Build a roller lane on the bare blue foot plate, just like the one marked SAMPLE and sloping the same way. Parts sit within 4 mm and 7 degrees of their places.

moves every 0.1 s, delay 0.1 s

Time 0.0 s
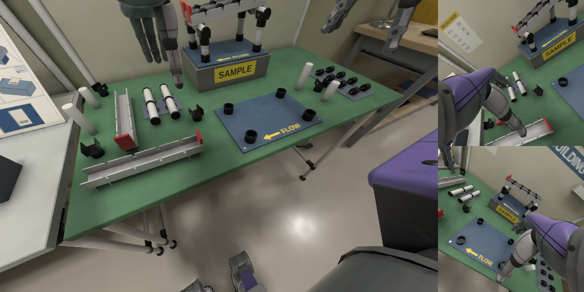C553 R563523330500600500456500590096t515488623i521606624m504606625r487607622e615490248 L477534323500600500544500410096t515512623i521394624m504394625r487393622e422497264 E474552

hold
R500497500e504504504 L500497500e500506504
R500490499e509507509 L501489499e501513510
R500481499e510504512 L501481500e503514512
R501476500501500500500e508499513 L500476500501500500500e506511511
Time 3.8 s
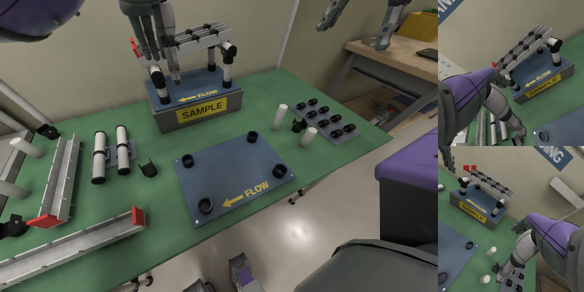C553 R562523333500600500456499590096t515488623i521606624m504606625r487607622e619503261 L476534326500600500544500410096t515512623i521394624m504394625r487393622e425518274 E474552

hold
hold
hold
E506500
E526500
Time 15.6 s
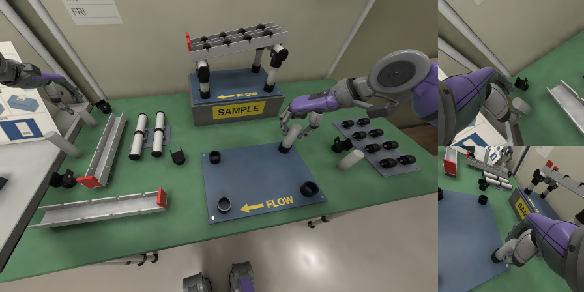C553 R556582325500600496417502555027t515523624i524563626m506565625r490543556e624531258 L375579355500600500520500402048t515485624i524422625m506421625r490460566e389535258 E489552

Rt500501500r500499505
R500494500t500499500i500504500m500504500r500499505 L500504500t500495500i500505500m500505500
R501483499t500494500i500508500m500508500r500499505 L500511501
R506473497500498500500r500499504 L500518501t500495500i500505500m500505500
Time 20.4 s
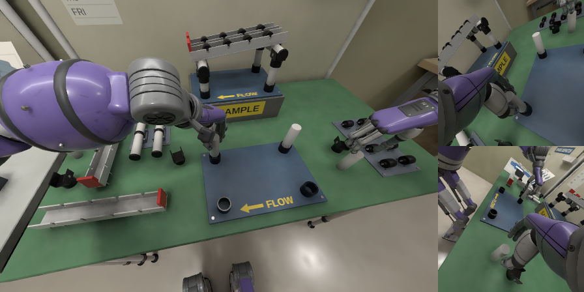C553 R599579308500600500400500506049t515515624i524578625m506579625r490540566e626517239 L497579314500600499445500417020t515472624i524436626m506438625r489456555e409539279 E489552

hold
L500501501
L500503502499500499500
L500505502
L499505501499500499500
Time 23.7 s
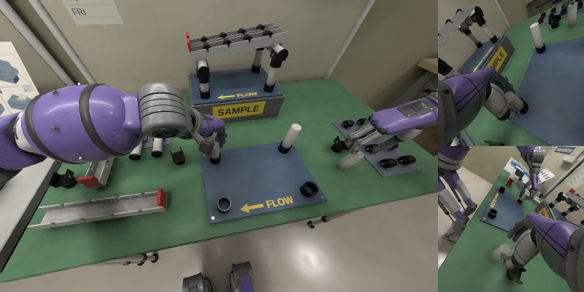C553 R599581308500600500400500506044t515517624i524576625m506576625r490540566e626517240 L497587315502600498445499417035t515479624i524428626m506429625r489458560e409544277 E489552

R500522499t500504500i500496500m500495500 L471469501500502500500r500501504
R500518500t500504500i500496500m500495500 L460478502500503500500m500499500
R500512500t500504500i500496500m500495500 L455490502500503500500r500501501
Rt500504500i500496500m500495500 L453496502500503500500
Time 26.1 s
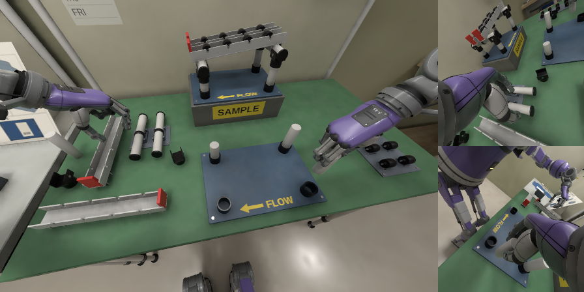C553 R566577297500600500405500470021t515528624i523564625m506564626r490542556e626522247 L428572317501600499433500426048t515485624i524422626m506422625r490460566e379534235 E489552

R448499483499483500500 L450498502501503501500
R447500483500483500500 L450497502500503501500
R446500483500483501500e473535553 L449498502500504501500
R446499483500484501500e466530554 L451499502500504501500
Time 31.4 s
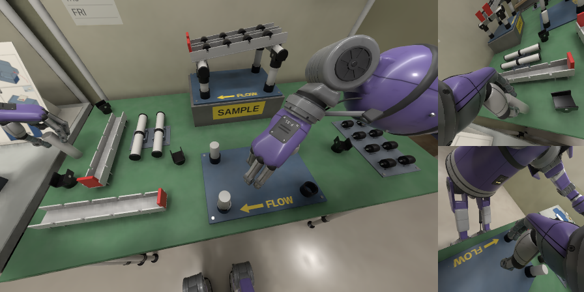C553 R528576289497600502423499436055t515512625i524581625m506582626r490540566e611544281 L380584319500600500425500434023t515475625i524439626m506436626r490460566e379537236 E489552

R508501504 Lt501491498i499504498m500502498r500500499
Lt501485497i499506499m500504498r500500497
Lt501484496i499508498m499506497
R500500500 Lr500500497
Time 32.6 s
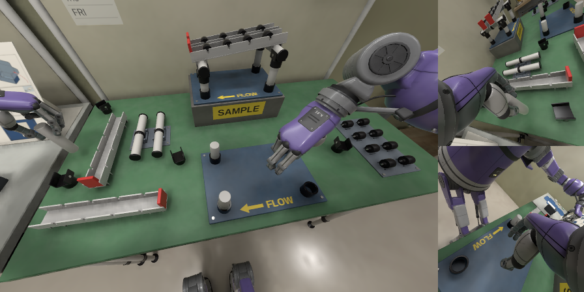C553 R545577297498600502412500452055t515512625i524581625m506582626r490540566e620537267 L387573318500600500424500435020t515473624i524441626m507436625r490459557e379535234 E489552

R550503525499518499500 L549484492500504500500
R550502525500517499500 L551492491500504499500
R551504525500517499500 L553497491500505499500r500499499
R551506524500518499500 L554500491500505499500
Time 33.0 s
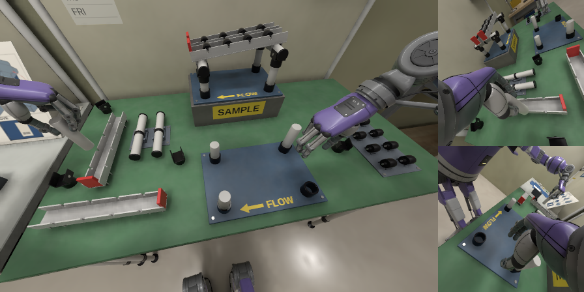C553 R566577308499600501403499477055t515512625i524581625m506582626r490540566e625527254 L408566314499600500420500440020t515473624i524441626m507436625r490458556e378532231 E489552

R549508523499517499500 L553501492500504499500
R549510524500517499500 L553500491500504499500e502498509
R548512524500517499500 L553500491500505499500e503497513
R547513523500517499500 L553500491500505499500
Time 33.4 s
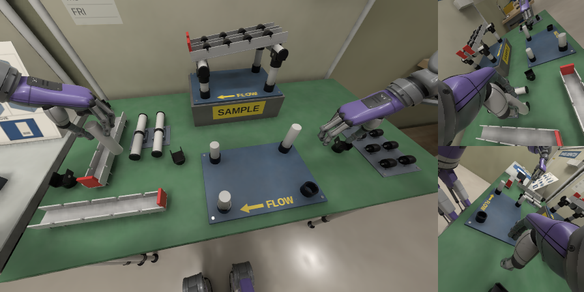C553 R588581318500600501400500502055t515512625i524581625m506582626r490540566e626523250 L431566310500600500416500445020t515473624i524441626m507436625r490457556e379532233 E489552

R543513521500515500500 L553500491499505500500
R531511516500511500500 L553499491500504500500
R519510510500507499500 L553500491500504499500
R507506505500503499500 L551500491500504499500
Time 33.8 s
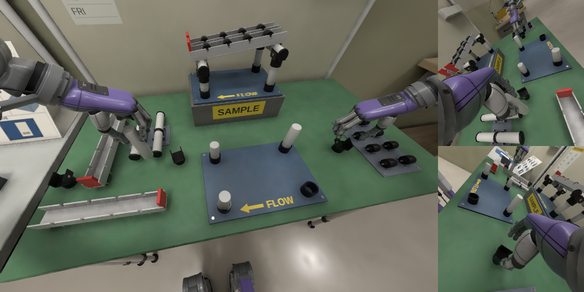C553 R604586326499600500402499522055t515512625i524581625m506582626r490540566e625526252 L454566306499600500413499451020t515473624i524441626m507436625r490457556e381532243 E489552

L552500491500505499500e518498534
R500500500 L552500491500505500500e521497536
L554501491500505500500e524498538
L552502491500504499500e526499536
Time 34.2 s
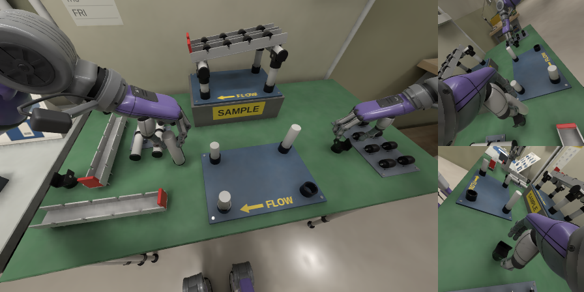C553 R605588326500600500403500524055t515512625i524581625m506582626r490540566e625527253 L476567303499600500410499457020t515473624i524441626m507436625r490457556e389532257 E489552

L552500491500504499500
L553501491500504500500
L553501491501504500500
L553501491501505499500
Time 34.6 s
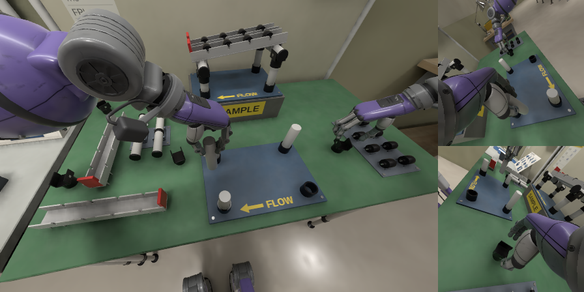C553 R605588326500600500403500524055t515512625i524581625m506582626r490540566e625527253 L500567299499600499407499463020t515473624i524441626m507436625r490457556e403532274 E489552

L552501491500505499500e543497528
L553501491500504499500t503485496e548495526
L552501491500504500500e549496522
L551500491500504500500e549498518
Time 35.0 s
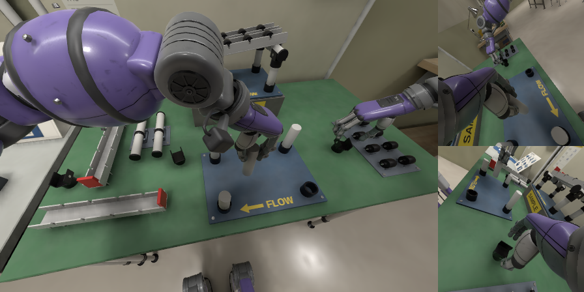C553 R605587326500600500403500523055t515512625i524581625m506582626r490540566e625526253 L522568295500600500405499469020t515473624i524441626m507437625r490457556e422530287 E489552

L553501491500505499500e551498514
L553501491501505499500e551496510
L552501491501504499500e549484506
L551503491500504499500e548472501
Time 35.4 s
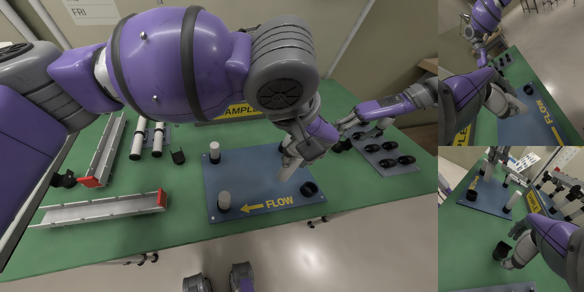C553 R605587326500600500403500523055t515512625i524581625m506582626r490540566e625526253 L545568290499600500403499476020t516473624i524441626m507437625r490457555e445528293 E489552

R500499500 L545504493500504499500e543481498
L532507496
L516511498
L506507500
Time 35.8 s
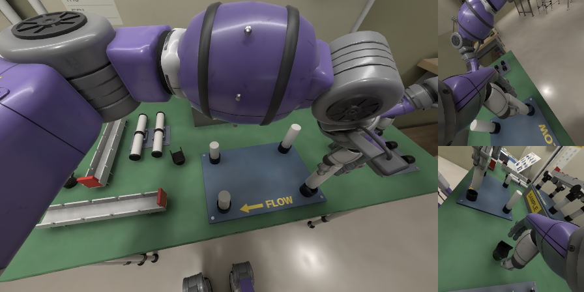C553 R605588326500600500403500523055t515512625i524581625m506582626r490540566e625527253 L562571288499600499402499480020t516473624i524441626m507437625r490457555e463522293 E489552

hold
hold
L500500500
L501502500500501501500
L503503499500501503500
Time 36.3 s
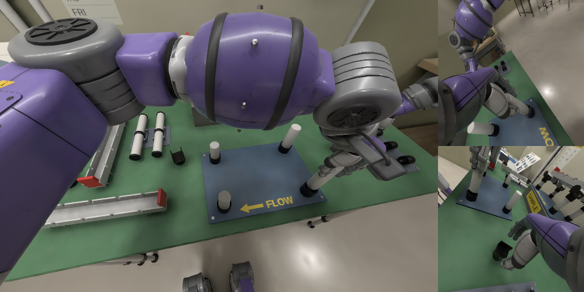C553 R605588326500600500403500523055t515512625i524581625m506582626r490540566e625527253 L563573288500600500402500480020t516473624i524441626m507437625r490457555e464523293 E489552

L503504499500500503500
L503504499500500502500
L502505499500500501500
L501505500500500501500
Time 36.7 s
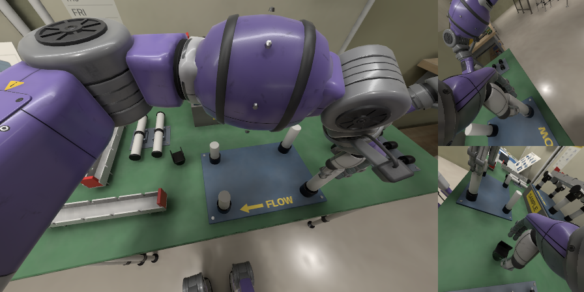C553 R605588326500600500403500523055t515512625i524581625m506582626r490540566e625527253 L564574287497600500402496481020t516473624i524441626m507437625r490457555e467523293 E489552

L500505501
L500505500
L500505500
L500505500
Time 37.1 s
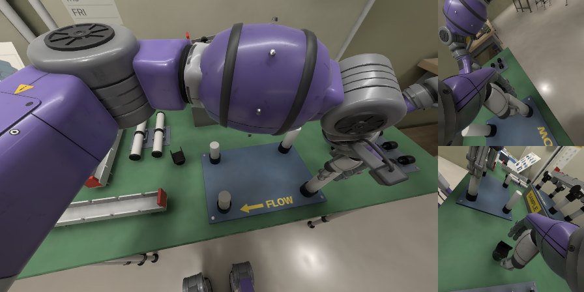C553 R605588326500600500403500523055t515512625i524581625m506582626r490540566e625527253 L564577287496600499402495481020t516473624i524441626m507437625r490457555e468524293 E489552

L500505500
L500505500
L500505500t501485496
L500505500
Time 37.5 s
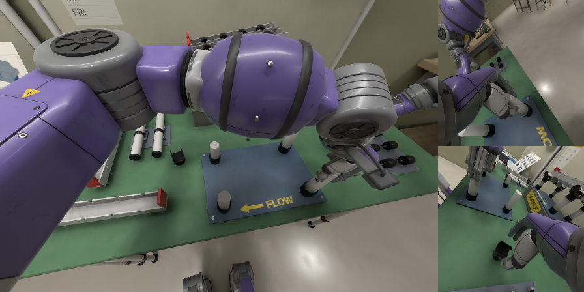C553 R605588326500600500403500523055t515512625i524581625m506582626r490540566e625527253 L564579287496600500402496481020t516473624i524441626m507437625r490457555e468526293 E489552

L500506500
L500505500e501508500
L500505500e501512500
L500505500e500512500
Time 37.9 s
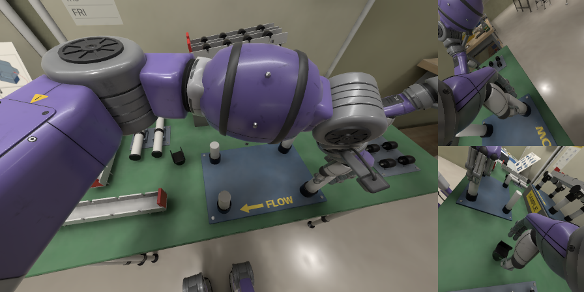C553 R605588326500600500403500523055t515512625i524581625m506582626r490540566e625527253 L564581287496600500402496481020t515473624i524441626m507437625r490457555e468528293 E489552

hold
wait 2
Lt500492498i499504499m500504499
L500500500t500499500i500500501m500501500
Lt500501500i500499500m500499500
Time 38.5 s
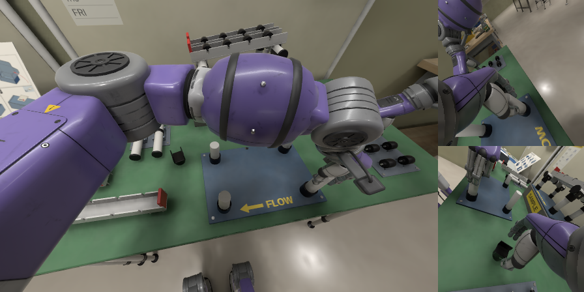C553 R605588326500600500403500523055t515512625i524581625m506582626r490540566e625527253 L564582287496600500402496481020t515474624i524441626m507437625r490457555e468531293 E489552

Lt500501500i500499500m500498500
Lt500502500i500498499m500498500
Lt500502500i500497500m500497500
Lt500504500i500491500m500495500r500501504
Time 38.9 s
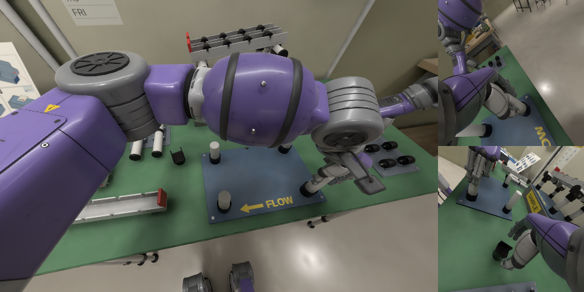C553 R605588326500600500403500523055t515512625i524581625m506582626r490540566e625527253 L564582287496600500402496481024t515476624i524439626m507434626r490457555e468531293 E489552

Lt500503500i500491500r500503506
Lt500499500i499494499r500503507
L500494500t500501500i499496500m500497500r500501506
L500480500t500506500i500492500m500492500
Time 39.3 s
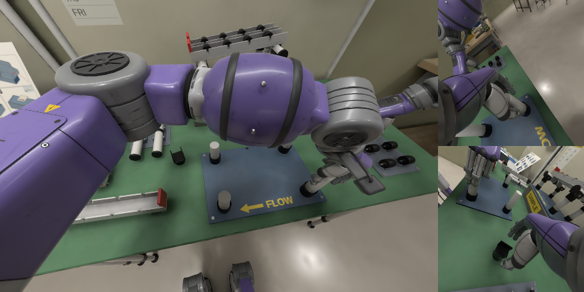C553 R605588326500600500403500523055t515512625i524581625m506582626r490540566e625527253 L564582287496600500402496481034t515479624i524430626m507430626r490460561e468531293 E489552

L494469502500499500500t500510500i500489500m500489500r500499502
L481465506r500500501e480476502
L468473509500498500500r500500501e467471501
L455485513500497499500e456481500
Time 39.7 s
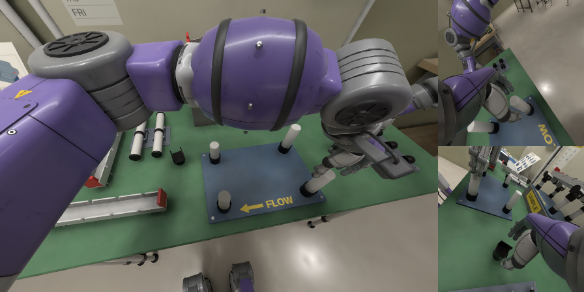C553 R605587326500600500403500524055t515512625i524581625m506582626r490540566e625526253 L561571288496600500402496480052t515487624i524419626m507419626r490460565e464524293 E489552

L449497515500496499500
L446505515499496500500
L448504514499497500500
L447506515500497500500
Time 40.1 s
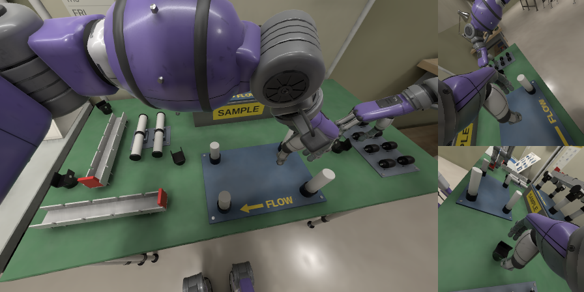C553 R605588327500600500403500523055t515512625i524581625m506582626r490540566e625527253 L540568294497600500403497474055t515488624i523418626m507418626r490460566e443521292 E489552

L447507515500496500500
L448507515500496500500
L447506515500496500500
L448506515500497500500
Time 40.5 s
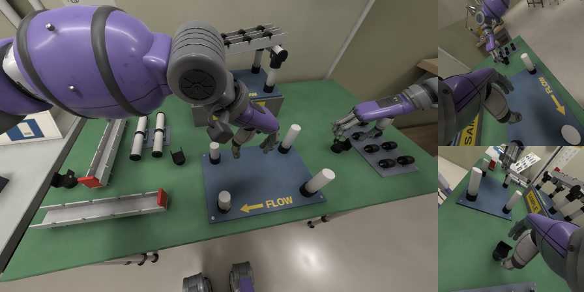C553 R605588327500600500403500523055t515512625i524581625m506582626r490540566e625527253 L517571301498600500405498469055t515488624i523418626m507418626r490460566e420526286 E489552

L448506515500497500500
L448507514500496500500
L447508515500496500500
L448509515500496500500
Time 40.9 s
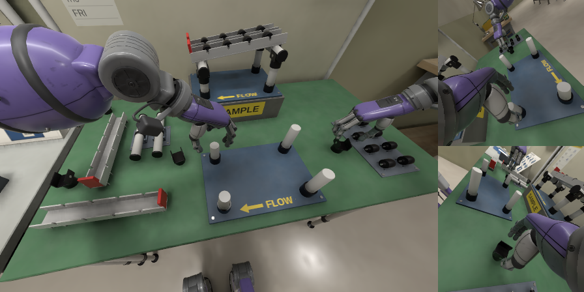C553 R605588327500600500403500523055t515512625i524581625m506582626r490540566e625527253 L494574307499600500407499464055t515488624i523418626m507418626r490460566e402530274 E489552

L451515514500497500500
L458525512500497500500
L468529509e487509482
L480524506500498500500e494508490
